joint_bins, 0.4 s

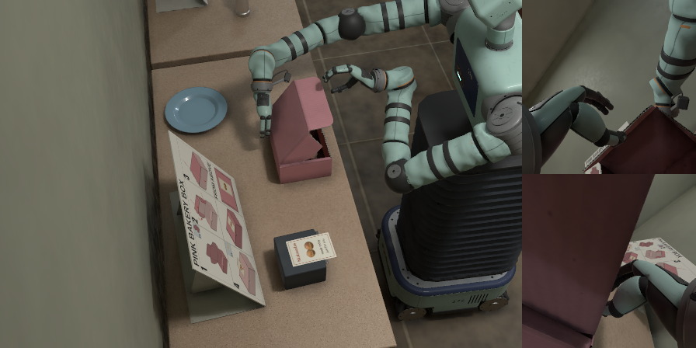R joints 82 28 -61 36 -80 74 84, 654 -57 69, 9 19 -98, 10 98 20, 30, tips 12 18 105, 18 61 105, 4 60 105. L joints 62 9 -68 114 -6 -129 111, 461 -64 223, 92 6 -39, -39 0 -92, 43, tips 12 -12 104, 18 -67 105, 4 -67 105. Torso joints 241. Base. Camera 715 1206 1496, -2 -61 -79, -99 10 -6

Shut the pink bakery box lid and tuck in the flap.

128 128 128 128 128 128 128 94 128 128 128 128 128 128 128 128 128 135 112 173 128 170 124 102 135 128 128 128 128 128 128 128 128 128 127 128 128 128
